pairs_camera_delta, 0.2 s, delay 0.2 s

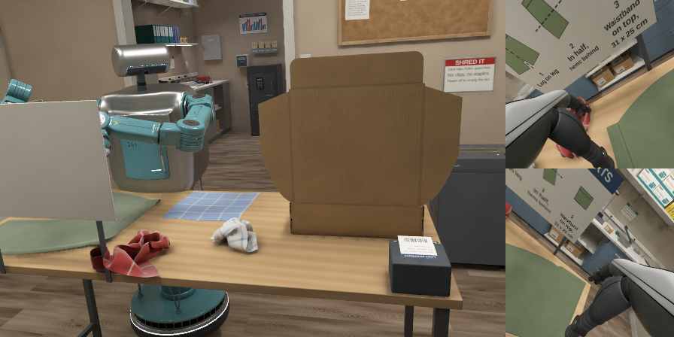R -807 -47 1408, 7 96 27, -33 28 -90, 90, tips 15 -4 125, 21 99 126, 4 104 126. L -477 78 1293, 6 96 27, -7 -27 96, 90, tips 15 4 125, 21 -99 126, 4 -104 126. Base. Camera 536, -7 -96 -27

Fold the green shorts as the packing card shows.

R: position x=-24 y=+61 z=-40 rotation rx=-0.3 ry=+3.0 rz=+0.9 grip=-6 thumb thumb_x=+0 thumb_y=+2 thumb_z=-1 index index_x=+0 index_y=-3 index_z=-1 middle middle_x=+0 middle_y=-8 middle_z=+0 | L: position x=+0 y=+11 z=+0 grip=-6 thumb thumb_x=+0 thumb_y=-2 thumb_z=-1 index index_x=+0 index_y=+3 index_z=-1 middle middle_x=+0 middle_y=+8 middle_z=+0 | base forward=+0 left=+0 turn_left=+0.0
